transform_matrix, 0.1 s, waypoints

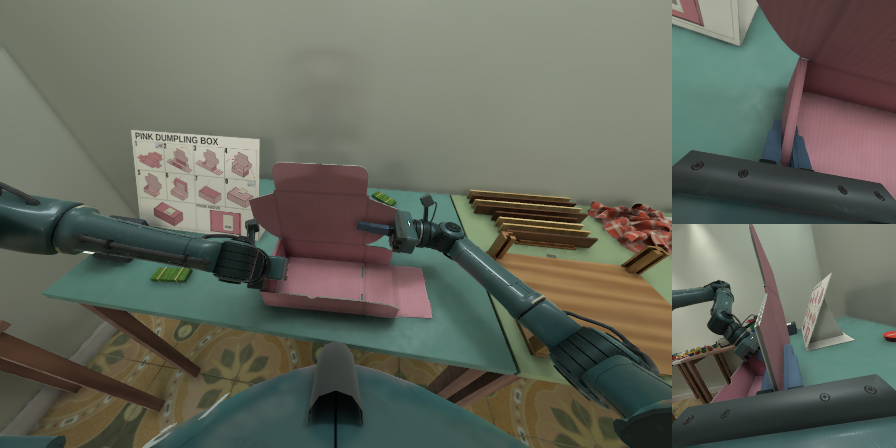R 515 -66 144, 11 99 11, 99 -10 -6, 2. L 459 157 36, 53 -5 -85, -10 -100 0, 9. Base. Head 0 42. Camera 110 -1 510, 74 0 -67, 0 -100 0
right matrix: 0.052 0.993 0.106 0.515 -0.118 -0.099 0.988 -0.066 0.992 -0.063 0.112 0.144; gripper: 0.002
left matrix: 0.842 -0.097 0.531 0.459 -0.083 -0.995 -0.049 0.157 0.534 -0.003 -0.846 0.036; gripper: 0.009
base: 0.000 0.000 0.000
head: -0.001 0.734

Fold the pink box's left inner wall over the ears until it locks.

right matrix: 0.079 0.993 0.091 0.513 -0.109 -0.082 0.991 -0.061 0.991 -0.089 0.101 0.141; gripper: 0.026
left matrix: 0.845 -0.083 0.528 0.459 -0.073 -0.997 -0.040 0.157 0.530 -0.004 -0.848 0.006; gripper: 0.014
head: -0.004 0.734
